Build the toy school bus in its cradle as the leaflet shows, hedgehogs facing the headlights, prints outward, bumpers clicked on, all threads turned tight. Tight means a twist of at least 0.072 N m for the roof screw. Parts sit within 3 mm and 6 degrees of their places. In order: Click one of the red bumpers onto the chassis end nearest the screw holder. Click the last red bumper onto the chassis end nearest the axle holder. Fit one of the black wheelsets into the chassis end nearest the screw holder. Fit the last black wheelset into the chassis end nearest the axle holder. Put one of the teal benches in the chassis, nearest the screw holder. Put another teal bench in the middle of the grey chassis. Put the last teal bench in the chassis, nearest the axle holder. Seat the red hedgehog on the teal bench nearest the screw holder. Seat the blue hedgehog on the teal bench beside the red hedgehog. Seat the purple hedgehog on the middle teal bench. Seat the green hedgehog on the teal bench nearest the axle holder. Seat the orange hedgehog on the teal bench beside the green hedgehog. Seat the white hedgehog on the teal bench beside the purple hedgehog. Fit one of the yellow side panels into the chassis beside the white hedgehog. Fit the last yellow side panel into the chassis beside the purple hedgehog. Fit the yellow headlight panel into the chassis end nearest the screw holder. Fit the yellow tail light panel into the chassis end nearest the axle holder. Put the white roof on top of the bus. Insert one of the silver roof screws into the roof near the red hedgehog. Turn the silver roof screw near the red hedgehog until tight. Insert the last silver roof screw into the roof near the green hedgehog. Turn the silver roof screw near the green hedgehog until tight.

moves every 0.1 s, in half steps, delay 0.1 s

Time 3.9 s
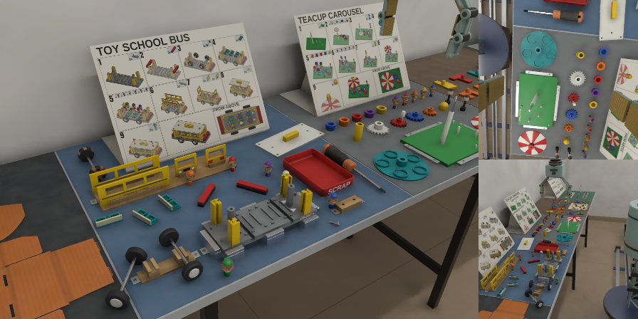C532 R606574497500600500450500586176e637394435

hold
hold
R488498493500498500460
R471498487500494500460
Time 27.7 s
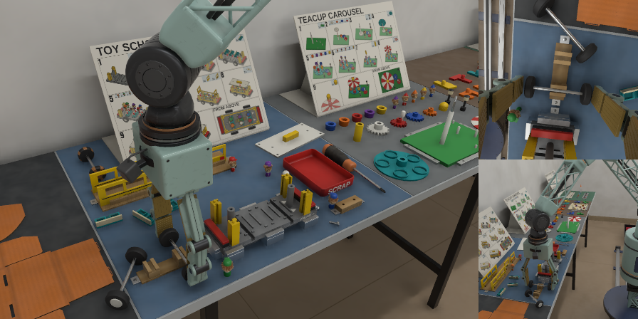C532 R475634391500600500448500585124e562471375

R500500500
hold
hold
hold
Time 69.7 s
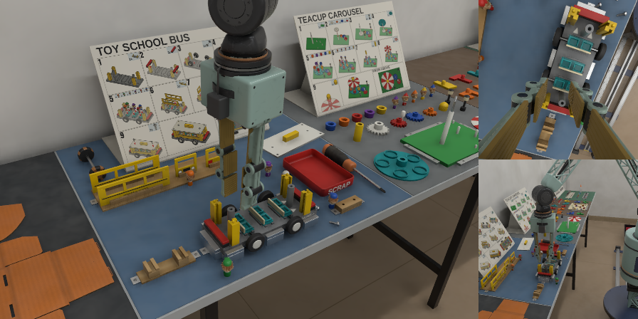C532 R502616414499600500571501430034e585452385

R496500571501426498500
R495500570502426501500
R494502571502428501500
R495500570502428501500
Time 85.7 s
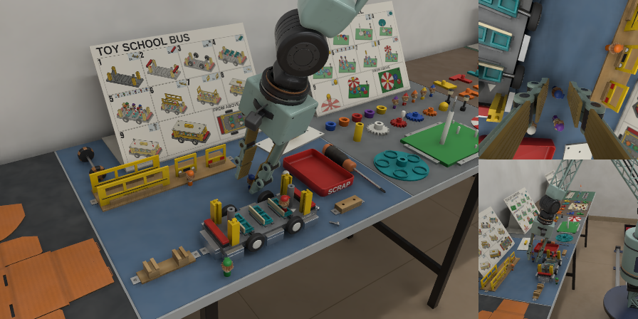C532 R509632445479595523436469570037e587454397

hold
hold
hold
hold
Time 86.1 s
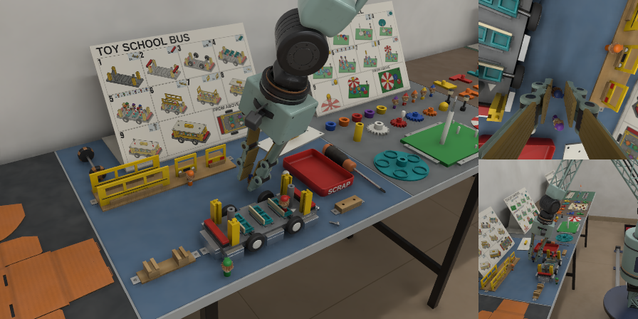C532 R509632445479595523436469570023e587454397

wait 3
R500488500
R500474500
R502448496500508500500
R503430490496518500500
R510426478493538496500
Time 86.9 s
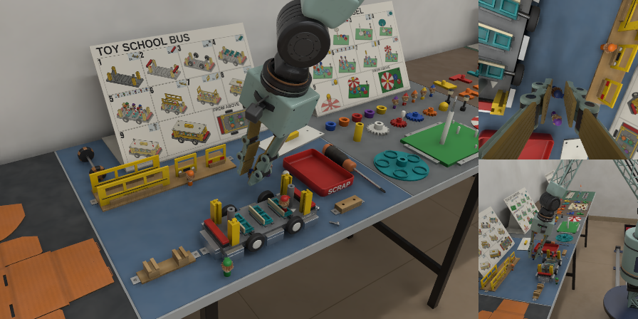C532 R509626445479595523437469571023e590451395

R514440469491556495500
R515456463492568494500
R516470461494570494500
R516484461497570494500
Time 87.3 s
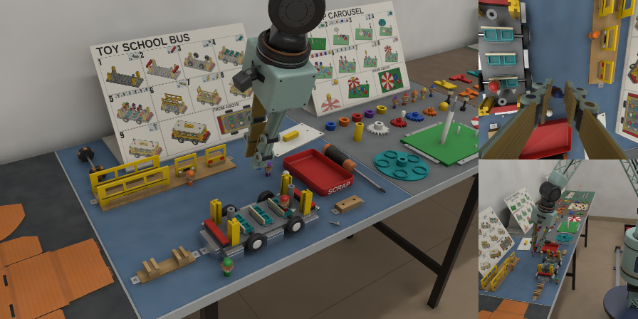C532 R512613439489596524467474591023e596445388

R516492461498572495500
R518496462501574494500
R518498462503572495500
R518500462506572494500
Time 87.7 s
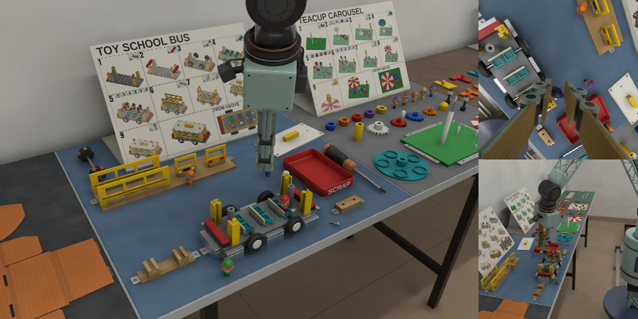C532 R515610431504597524516475596023e592446383

R514502465507562495500
R510504476506544497500
R507502488504526497500
R503500495
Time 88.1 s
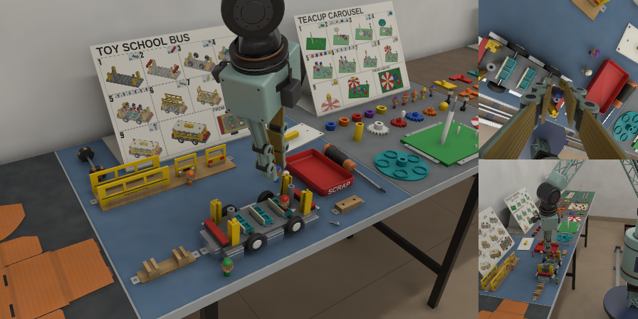C532 R518610424517595525554470578023e587449379

hold
hold
hold
R500512500
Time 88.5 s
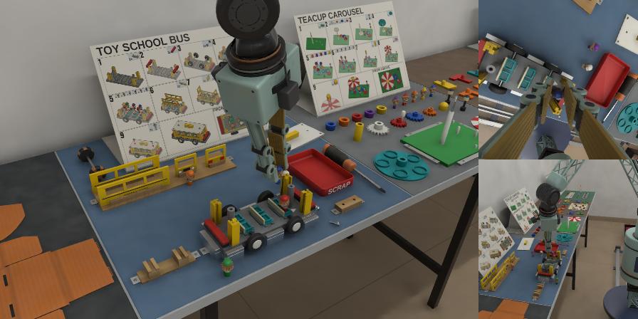C532 R519610424518595524558470576023e587449379

R500526500
R500542500
R500550500
R498544499
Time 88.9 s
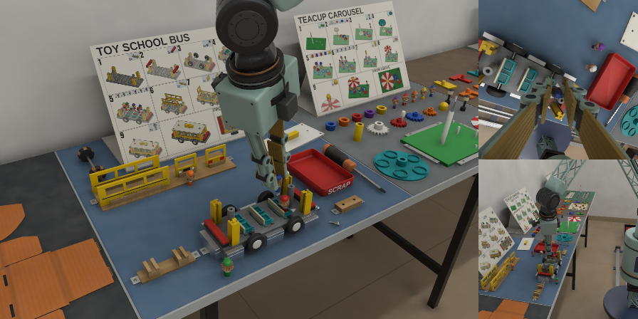C532 R519616424519595524558469576023e584452380

R501530498
R501518498
R500514500
R500508500500502500500
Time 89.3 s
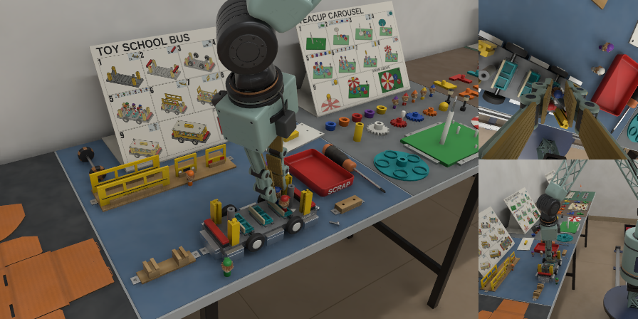C532 R519623423519595524558469576023e580455381

hold
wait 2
R500500500500500500510
R500500500500500500506
hold
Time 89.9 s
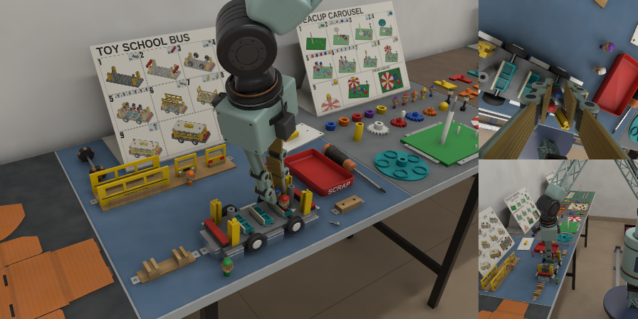C532 R519623423519595524558469575023e579455381

hold
R500496500
R499488497
R497476496
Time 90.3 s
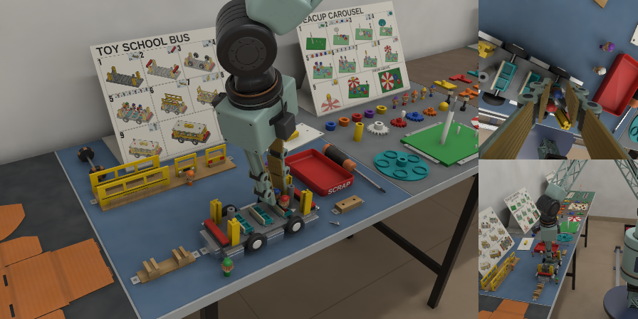C532 R519623423519595524558469575029e579455381

R497466496
R498456508499504502500
R501448528496512507500
R503456558493524512504
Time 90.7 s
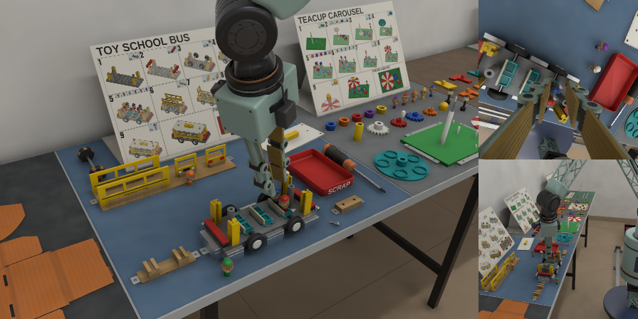C532 R518616423518595524559470575029e583452380

R504476586488536518500
R503498606484544521500
R506502612483546523500
R503510604486544522500
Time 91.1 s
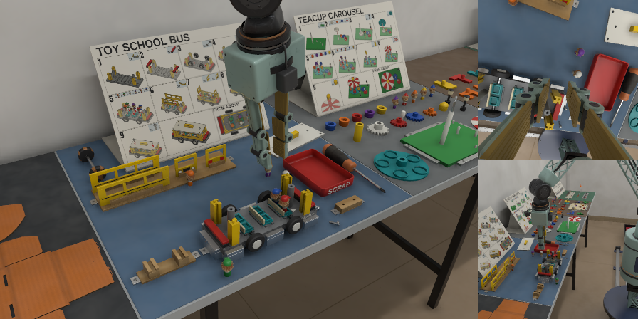C532 R519610439512598513578483560033e591450392

R504524590487538516500
R503540567492528511500
R502552542495518509500
R501552519499508506500
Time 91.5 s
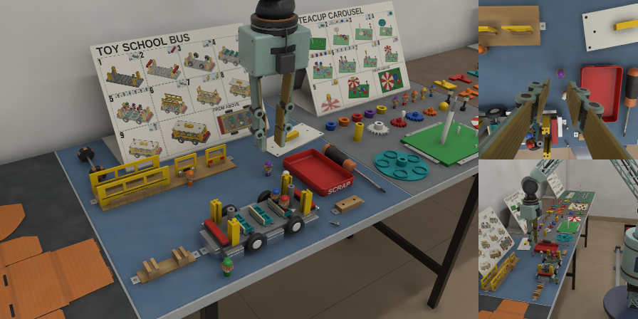C532 R520615458502600501593497537033e593454408

R499542506
R500524500502500501500
hold
R500502500
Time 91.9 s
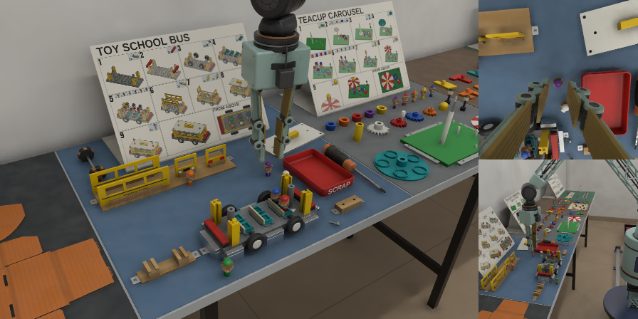C532 R520623461500600499594500533033e591458413

hold
hold
R500508500
R500518500
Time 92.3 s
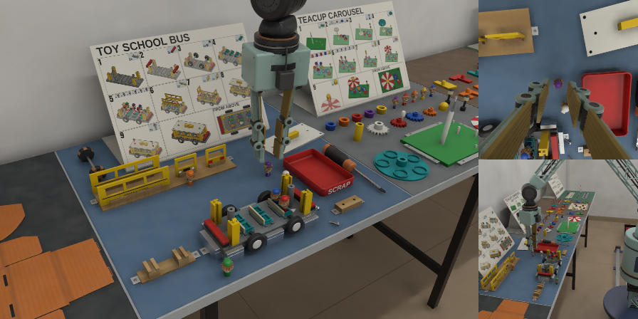C532 R520624461500600500594500533033e591458413

R500530500
R500532500
R500528500
R500520500
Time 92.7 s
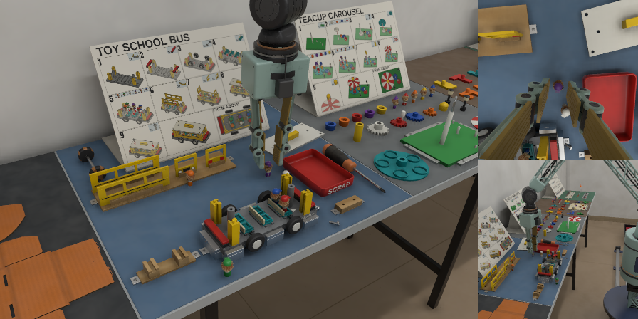C532 R520629461500600500594500533033e588461414

R500510500
hold
hold
R500498500502500501482
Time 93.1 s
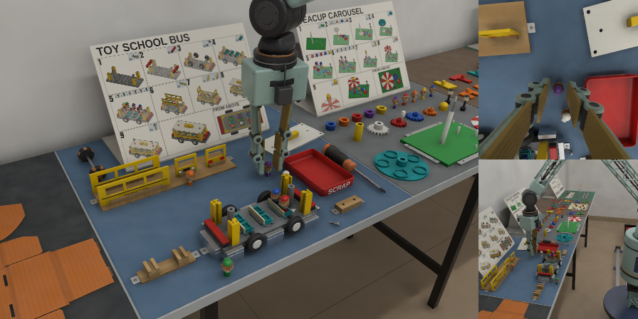C532 R520632461500600500594500533033e587462415

R500500500
R500500500500500500500
hold
hold
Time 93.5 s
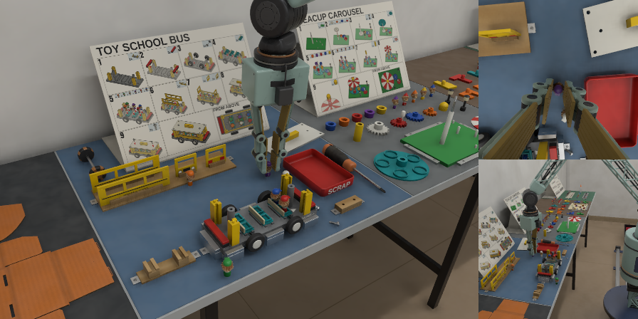C532 R520632461500600500594500533019e587462415

hold
R500500500500500500495
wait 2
R500488500
R499472497500498500500
R496446486500484500500
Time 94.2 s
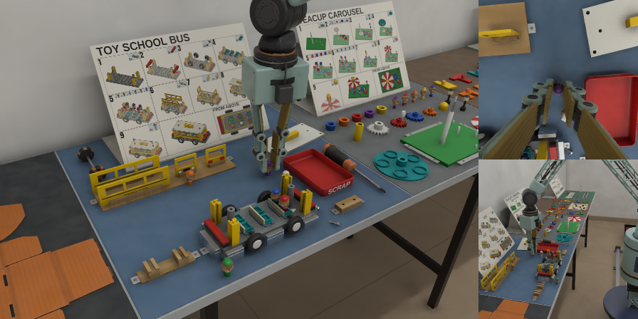C532 R520630461500600500594500533019e588461415

R494432472500466500500
R491438450500442500500
R487460432499422497500
R484484424499412497500
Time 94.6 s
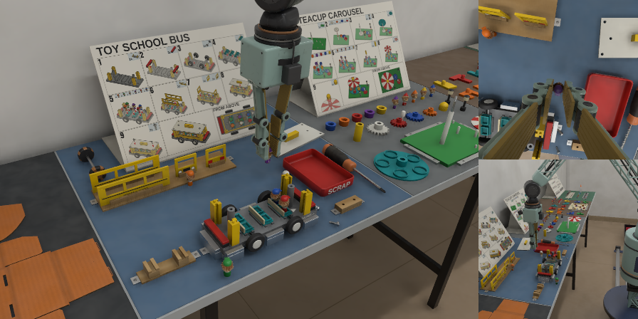C532 R518618453499600501579501561019e593454408

R485496422499410497500
R487500423498410499500
R486500424498410499500
R487500423497410501500
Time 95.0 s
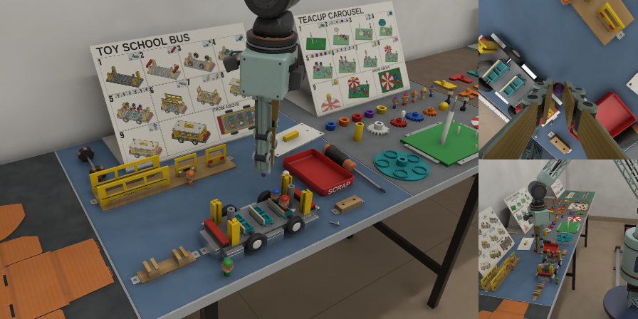C532 R515616437500600502524498597019e592451398

R484500424497412501500
R486500429498418499500
R489502440496428498500
R492508460496450498500
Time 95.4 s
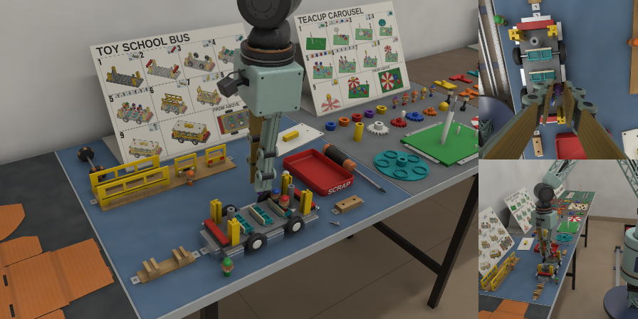C532 R512617422500600502462498593019e590449389

R496512478497474501500
R498512492497490501500
hold
hold
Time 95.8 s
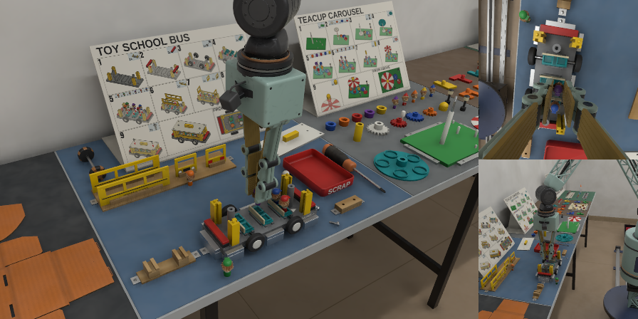C532 R511618417500600501446500584019e589450387

hold
R500506500
R502514501
R502518501
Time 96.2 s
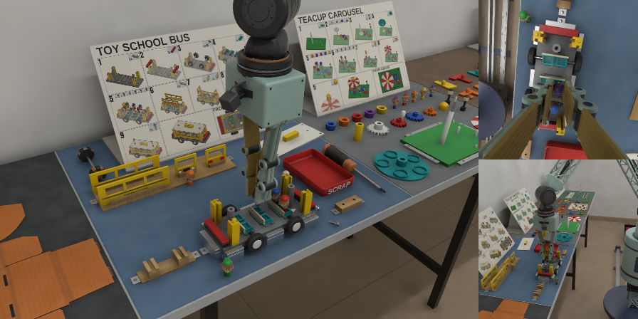C532 R511619417500600500446500584019e588450387

R500516500
R500514500
R500512500
hold
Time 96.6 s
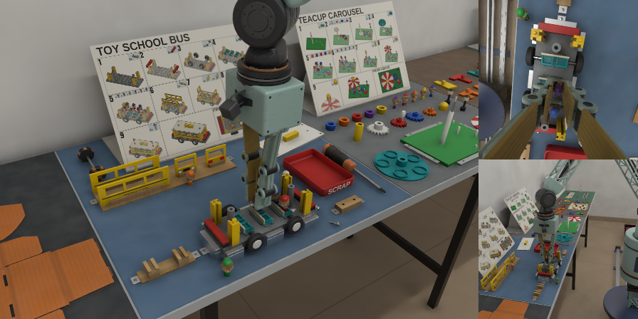C532 R511623417500600500446500584019e586452388

hold
R500500500
hold
R500500500500500500510
R500500500500500500507
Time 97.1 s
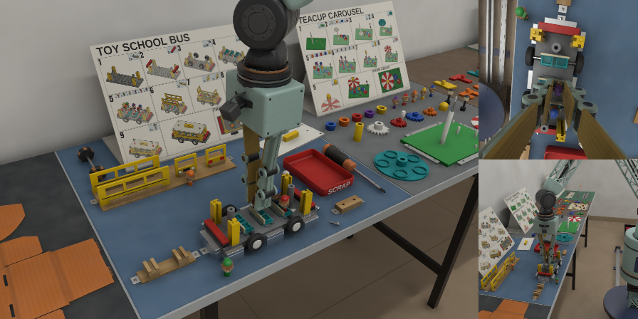C532 R511623417500600500446500584019e586452388

hold
hold
R500498500
R500486500
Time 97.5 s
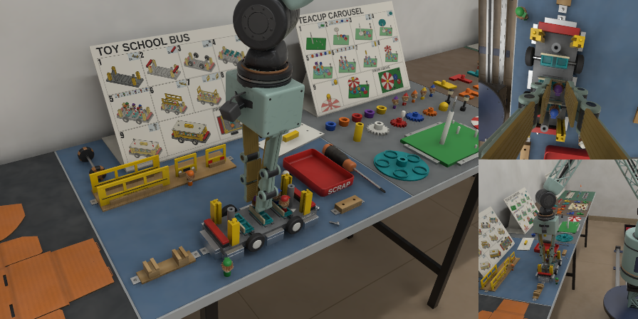C532 R511623417500600500446500584026e586452388

R500470500500498500500
R497442494500492500500
R492428482500482500507
R478444448500452500500
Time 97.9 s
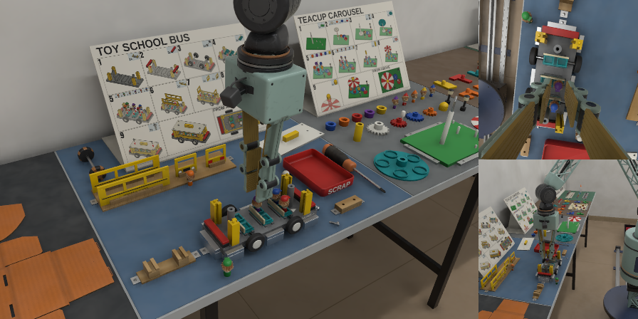C532 R511615417500600500443500582026e590449387

R465476418500422500500
R455500401501408498500
R457504402501408498500
R460516409498414499500
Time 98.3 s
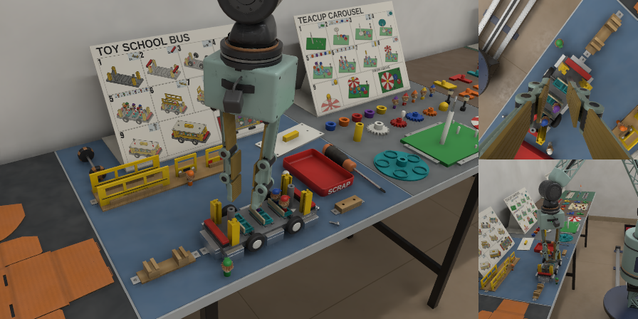C532 R504609400500600501408499539033e590447378

R466532423497426501500
R476550447497448501500
R486558467497470501500
R494554486496486503500
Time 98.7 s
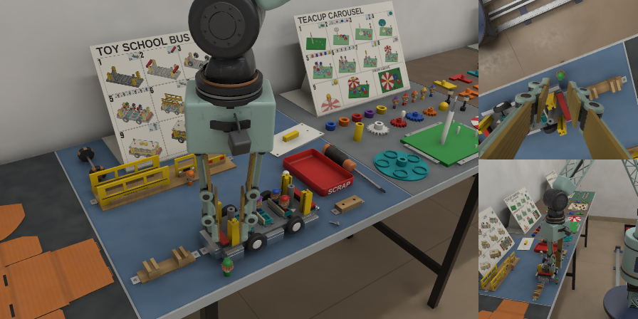C532 R497617385501600502400501493033e583451370

R498538495496496503500
R500518500
hold
R500500500
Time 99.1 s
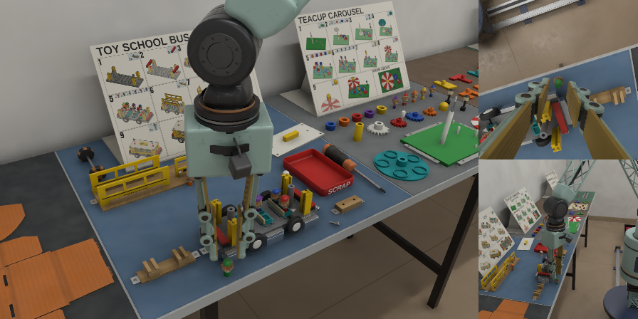C532 R497624384500600500401500489033e578455370

hold
R500502500
R500508500
R500518500
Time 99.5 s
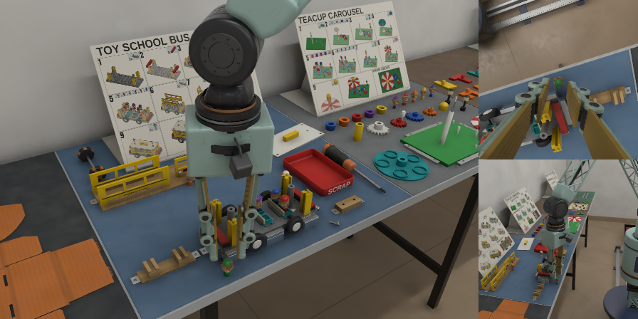C532 R497624384500600500401500489033e578454370

R500528500
R500532500
R500528500
R500522500
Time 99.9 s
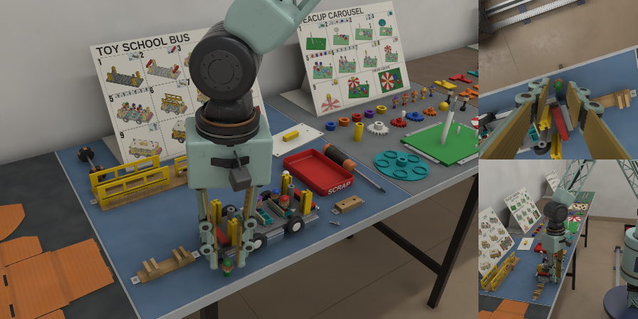C532 R497630384500600500401500489033e575457371

hold
hold
hold
R500500500500500500482
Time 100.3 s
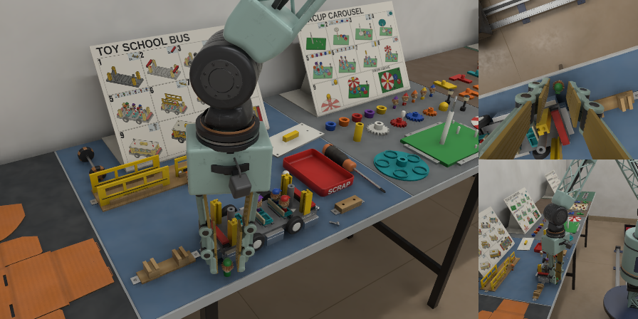C532 R497632384500600500401500489033e573458371

hold
hold
hold
hold
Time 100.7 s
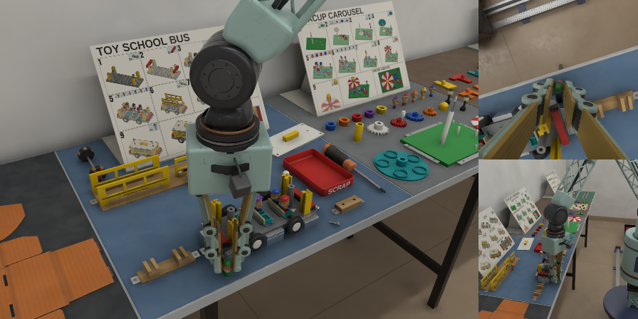C532 R497632384500600500401500489019e573458371

hold
R500500500500500500495
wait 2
R500488500
R500472500
R502446501
R501426503500504500500
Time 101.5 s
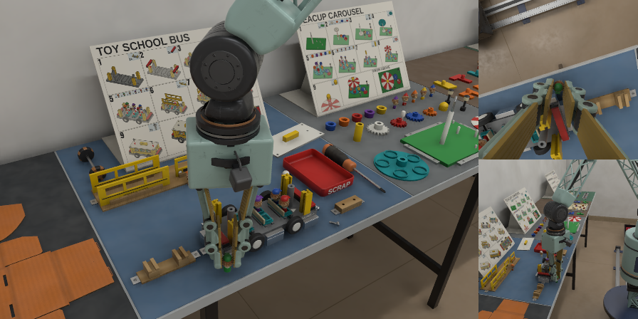C532 R497628384499600500401499489019e575457371

R502410513499516497500
R504410527499532497500
R509438550499556497500
R513472568498576499500
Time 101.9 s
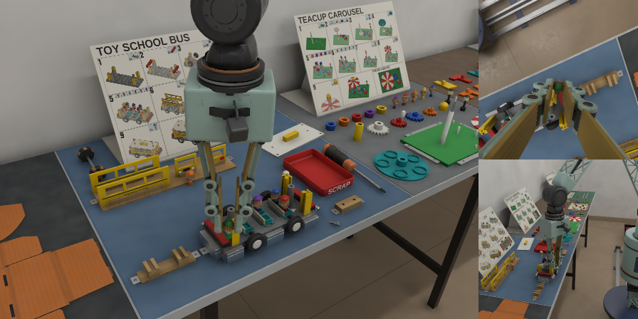C532 R498610388499600500400499506019e585449370

R513496577498586499500
R515500578501588498500
R516502572503582499500
R513502561503570499500
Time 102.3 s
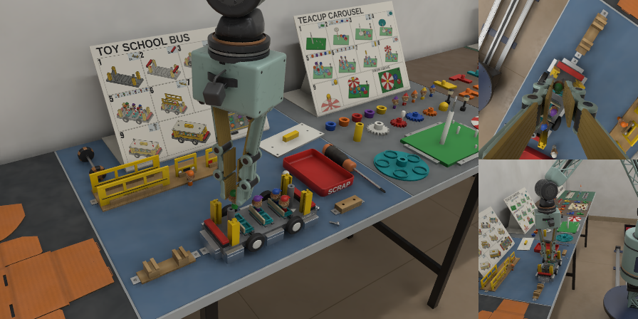C532 R501608404500600499423501563019e588448378

R510508541503548499500
R504514522503524499500
R502512508503510499500
R501504503503502499500
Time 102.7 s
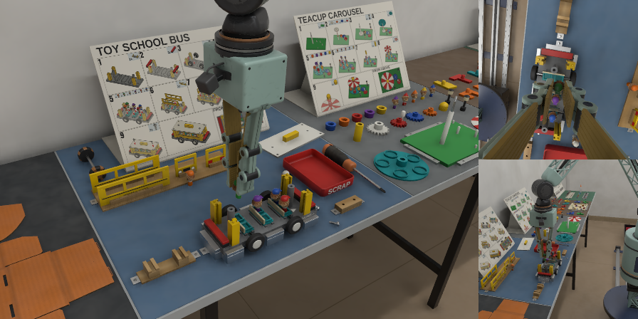C532 R502610412500600499445500584019e588449383

hold
hold
R498512499
R500526500
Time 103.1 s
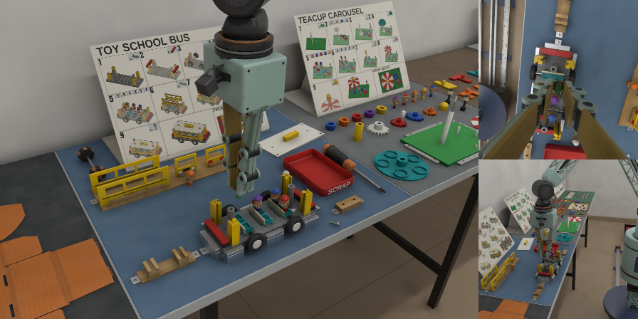C532 R502610412500600500446500584019e588449383

R500544500
R500550500
R498544499
R500528500
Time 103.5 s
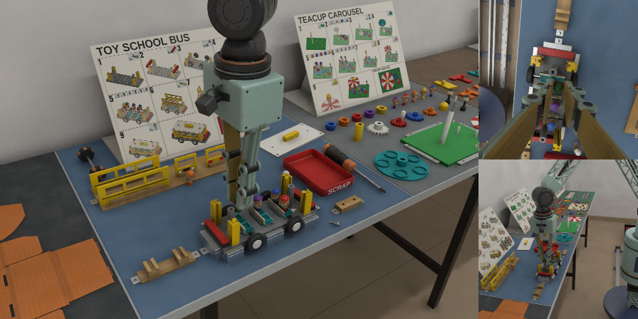C532 R502619412500600500446500584019e584453385

R500518500
R500514500
R500508500
hold
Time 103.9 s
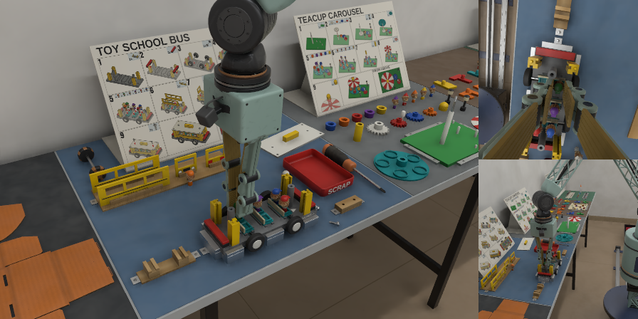C532 R502623412500600500446500584019e581455385

R500500500
hold
R500500500500500500510
R500500500500500500507
hold
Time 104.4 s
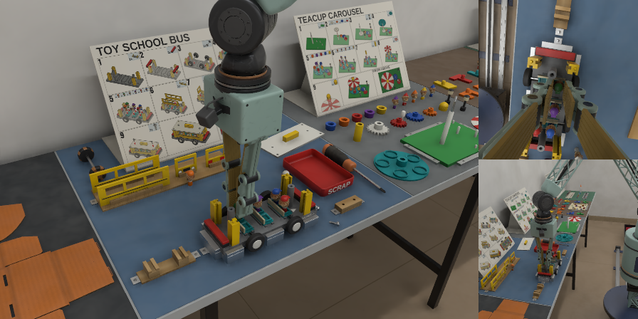C532 R502623412500600500446500584023e581455385

hold
R500498500
R500486500
R500468500
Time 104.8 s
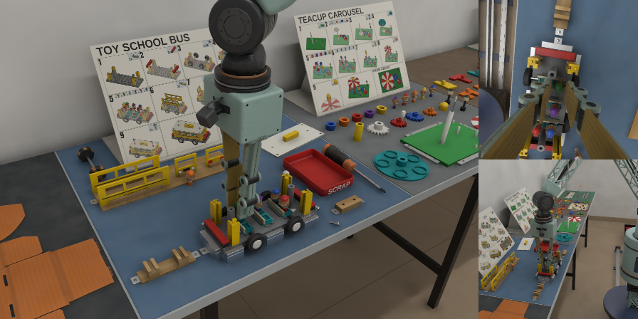C532 R502623412500600500446500584026e581455385

R499436502
R494418508500506500507
R475428539500532500500
R451456571498560499500
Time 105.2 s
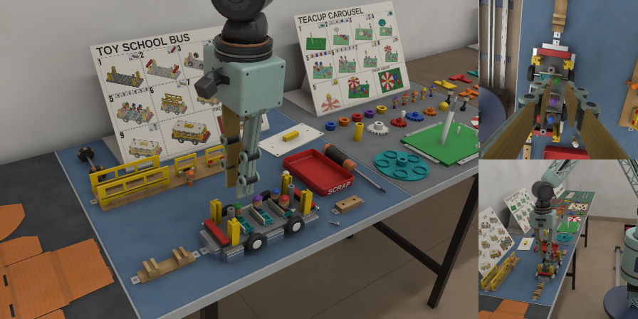C532 R501609413499600501449499586026e587450384

R436486595496576498500
R433498600498580499500
R429508603501582498500
R432516597502580501500
